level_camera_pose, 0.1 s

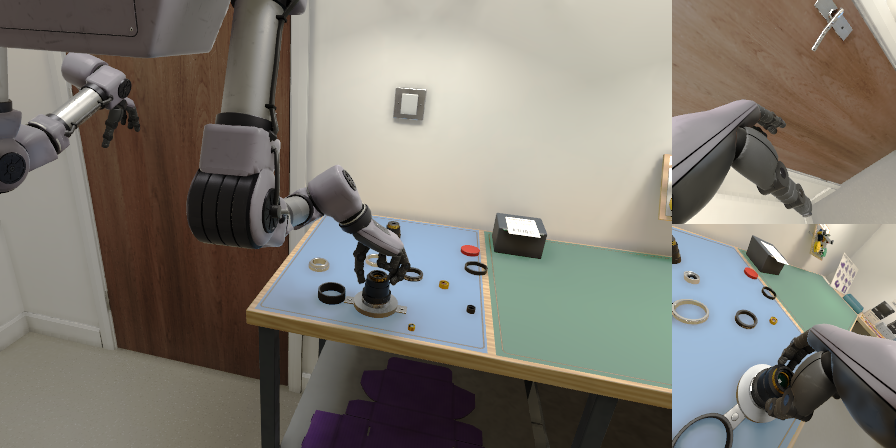R 110 475 825, 0 100 -1, 99 0 17, 49, tips 15 12 124, 23 76 126, 5 77 126, -12 43 57, -28 40 51. L -545 293 1187, -25 94 24, -23 18 -96, 96, tips 15 12 123, 26 -105 124, 5 -106 125, -16 -106 122, -40 -102 103. Base. Camera 544, 2 40 92, 100 -5 0
R527619456500600499599500517049t500500500i500500500m500500500r500500500l500500500 L364573547475594524477518404096t500500500i500500500m500500500r500500500l500500500 B500500500

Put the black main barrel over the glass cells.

R527619456500600500579500562057t500499500i501506500m500505500r500497507l500499503
